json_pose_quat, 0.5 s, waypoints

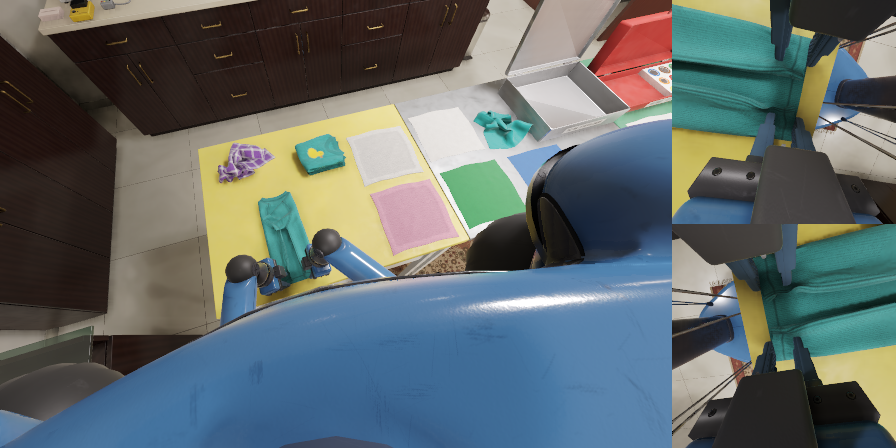R 292 -5 839, 0 26 -97, 100 2 1, 27. L 289 93 838, 0 -26 -97, -100 -2 1, 27. Base. Camera 85 -19 1647, 38 -13 -91, -31 -95 0
{"right": {"position": [0.292, -0.005, 0.839], "rotation": [0.089, -0.693, -0.709, -0.093], "gripper": 0.027}, "left": {"position": [0.289, 0.093, 0.838], "rotation": [0.095, 0.708, -0.694, 0.091], "gripper": 0.027}, "base": [0.000, 0.000, 0.000]}

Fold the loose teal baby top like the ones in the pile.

{"right": {"position": [0.296, -0.005, 0.836], "gripper": 0.019}, "left": {"position": [0.293, 0.093, 0.835], "gripper": 0.020}}
